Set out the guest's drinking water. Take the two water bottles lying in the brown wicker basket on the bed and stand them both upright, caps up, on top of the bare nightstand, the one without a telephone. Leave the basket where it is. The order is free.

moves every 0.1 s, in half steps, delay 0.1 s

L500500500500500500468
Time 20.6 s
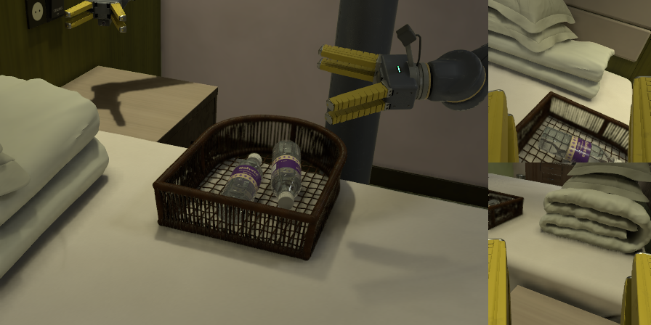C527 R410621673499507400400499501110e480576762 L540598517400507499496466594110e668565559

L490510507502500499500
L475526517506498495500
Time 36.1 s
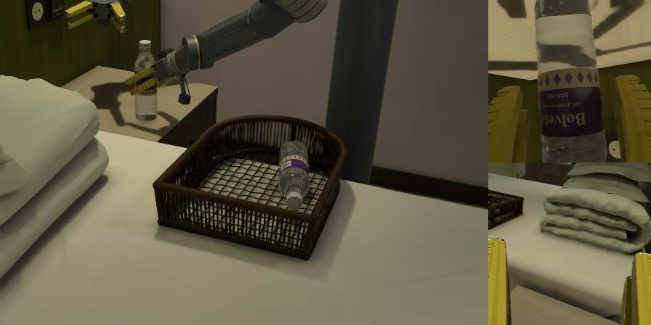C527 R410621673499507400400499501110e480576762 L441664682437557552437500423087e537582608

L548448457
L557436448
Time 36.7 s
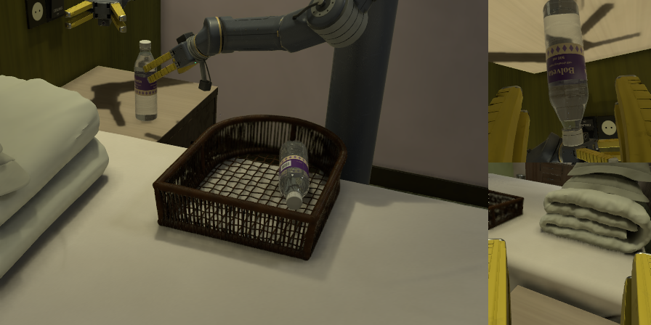C527 R410621673499507400400499501110e480576762 L456649667438560551436498423087e554586583

L566468411481514489500
L565472409481516487500
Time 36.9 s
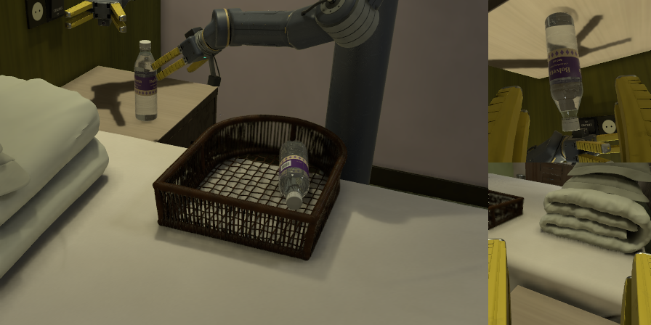C527 R410621673499507400400499501110e480576762 L465644656443566549432495427087e558578566

L563476405482516486500e496412400
L562480403482516486500e497406406
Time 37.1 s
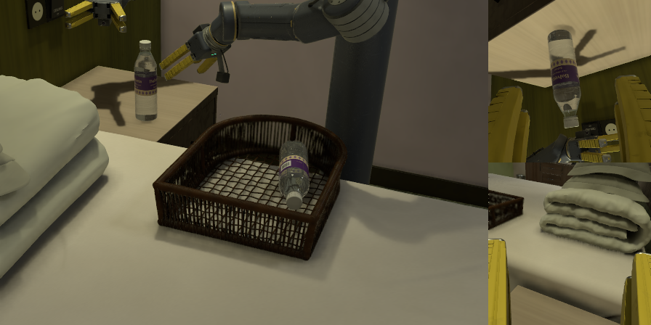C527 R410621673499507400400499501110e480576762 L472641646448571547428493431087e558570555

L561482402482518486500e501406415
L563482401482520486500
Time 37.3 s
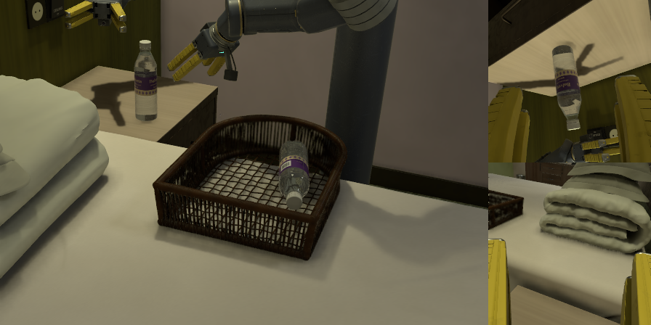C527 R410621673499507400400499501110e480576762 L477639639452575545425492434087e559565551

L563482401485522487500
L561482402486522489500
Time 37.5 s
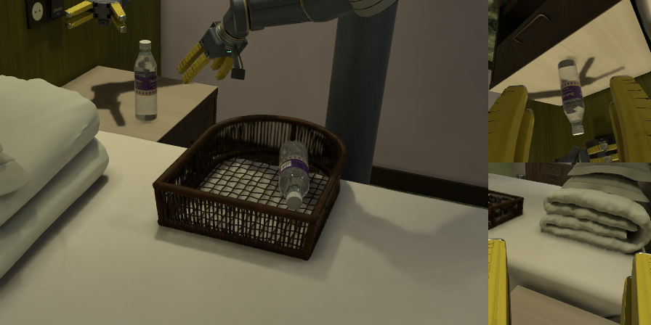C527 R410621673499507400400499501110e480576762 L485637626460581543420491441079e561552539

L561482400486522489500
L561482400489522490500
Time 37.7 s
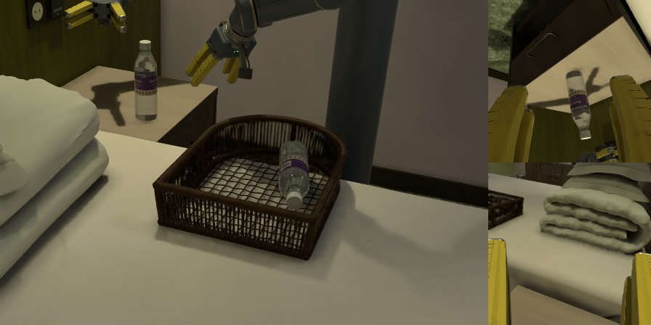C527 R410621673499507400400499501110e480576762 L491635616465584542415491448079e563543532

L561480400489524492500
L561480402489526492500
